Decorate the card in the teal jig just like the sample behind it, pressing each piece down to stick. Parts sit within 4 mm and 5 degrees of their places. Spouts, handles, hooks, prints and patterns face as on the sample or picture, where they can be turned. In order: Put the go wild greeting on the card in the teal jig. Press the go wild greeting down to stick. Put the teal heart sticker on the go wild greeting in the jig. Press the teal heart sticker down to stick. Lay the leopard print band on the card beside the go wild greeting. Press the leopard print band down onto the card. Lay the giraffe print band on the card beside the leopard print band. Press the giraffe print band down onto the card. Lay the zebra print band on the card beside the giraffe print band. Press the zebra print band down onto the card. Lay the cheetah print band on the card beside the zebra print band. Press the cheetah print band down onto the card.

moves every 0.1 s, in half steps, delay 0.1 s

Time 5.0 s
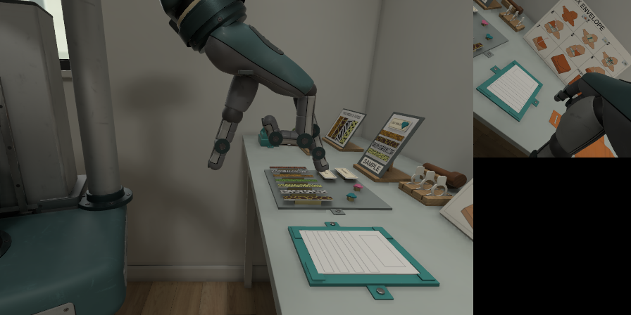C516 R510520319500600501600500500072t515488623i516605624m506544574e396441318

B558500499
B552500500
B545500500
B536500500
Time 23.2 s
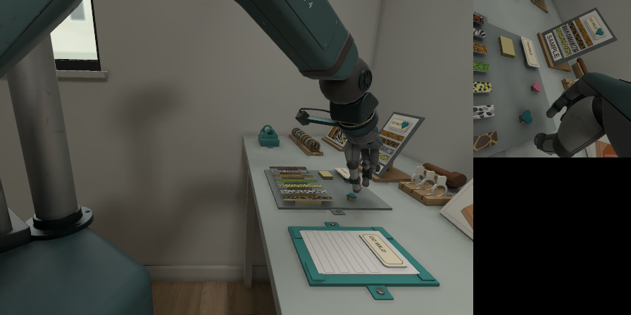C516 R566549382509599493573498568016t514525623i516568625m506544574e477458318

R500504513
Rt500501500
R500500500502500499500t500501500
hold
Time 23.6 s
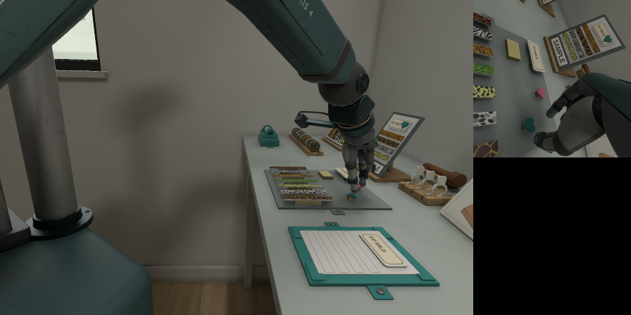C516 R566550385510599492571498571015t515526624i516568625m506544574e478460320

Rt500501500
R497502502
R492506506
R487514510
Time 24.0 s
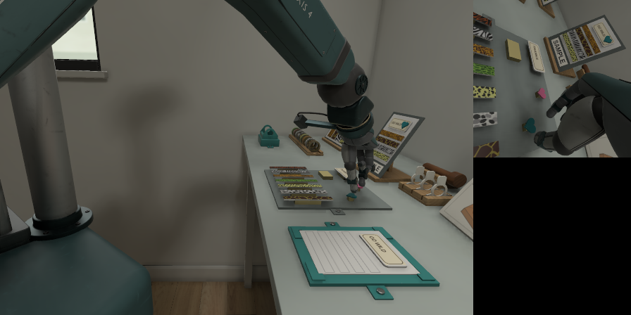C516 R566551385511599492571498571014t515527624i516568625m506544574e478460320

R489520508501500502500
R492524506
R497522502
R498516501
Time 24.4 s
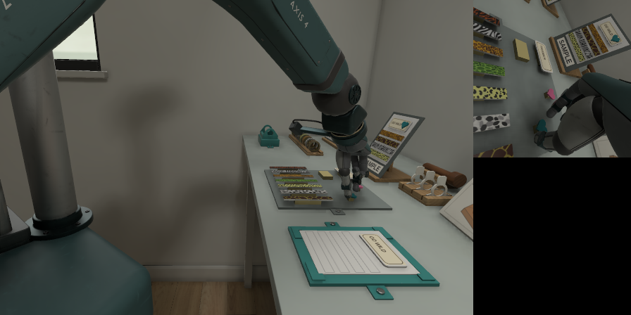C516 R564555387510599493571498571014t515527624i516568625m506544574e478461321

hold
hold
Rt500503500i499499500
Rt500504500i499497500
Rt500504500
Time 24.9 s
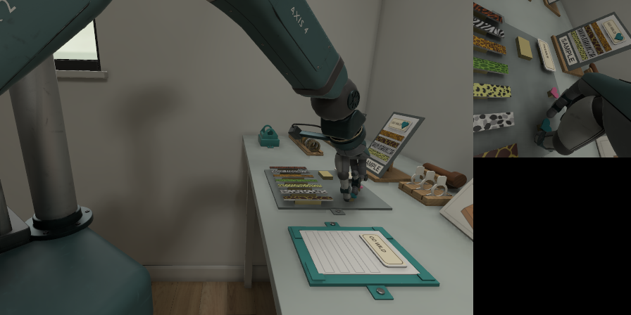C516 R564556387510599493571498571013t515528624i515568625m506544574e479462322

R500500500t500504500i500497500
Rt500504500i501497500
Rt500499500i501497500
Ri500497501
Rt500503499i500499500
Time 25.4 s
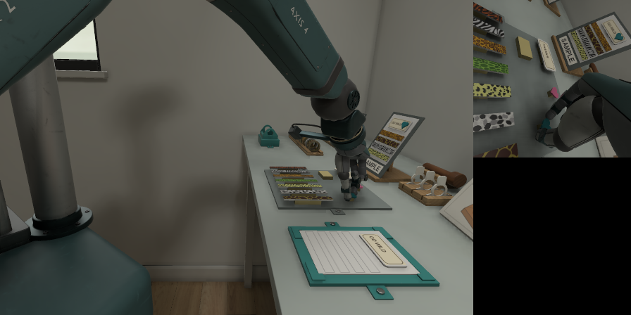C516 R564556387510599493571498571008t515530625i516564626m506544574e479462322

Rt500505499i500498499m500500498
Rt500507499i500497499m500500497
Ri500497499
Rt500505499m500500497
Ri500496499
hold
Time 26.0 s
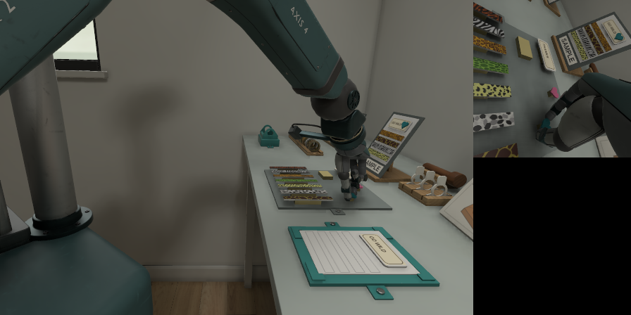C516 R564556387510599493571498571007t515531625i515562625m506544571e479462322

Rm500500499
hold
R501490502
R500478500
R498468491
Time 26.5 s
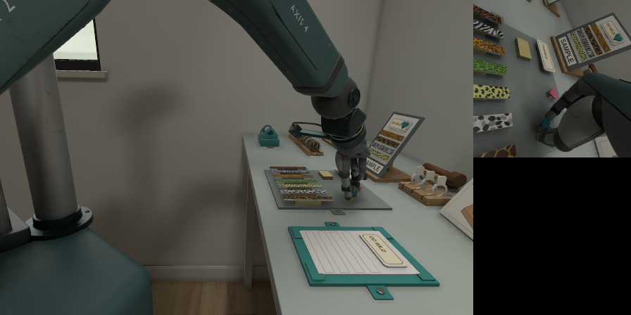C516 R564555387510599493571498571007t515532625i515562626m507544570e479461322

R497464480499500498500
R496472458496498498500
R490486434494498495500
R486494405492500493500
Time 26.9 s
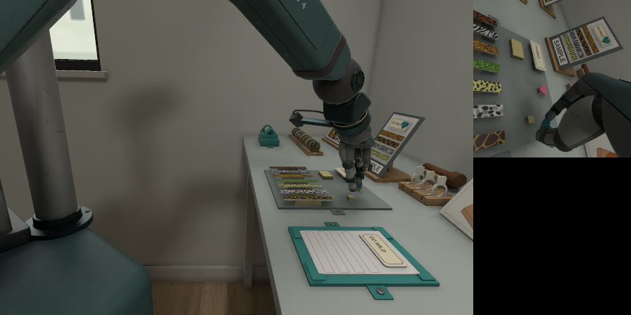C516 R563549381511599491570498571007t515532624i515562626m507544569e475457318

R484496384490500493500
R483500372487502492500
R485504371487502492500
R486504383488502494500
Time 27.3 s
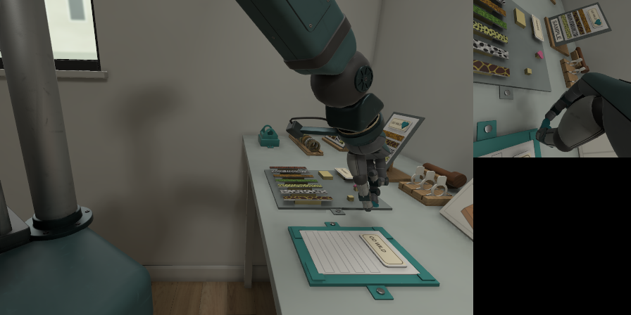C516 R560548356517597484570499571007t515532624i515562626m507544569e468450308

R489506400489504496500
R493516428
R498530454494502499500
R501532474
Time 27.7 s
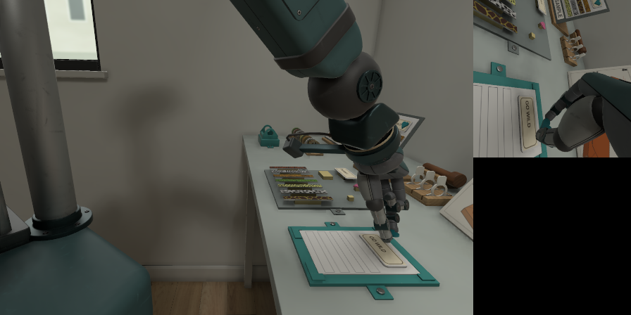C516 R557551338520595478572501570007t515532624i515562626m507544569e463446300

R500526490
R499514496
hold
R502500499
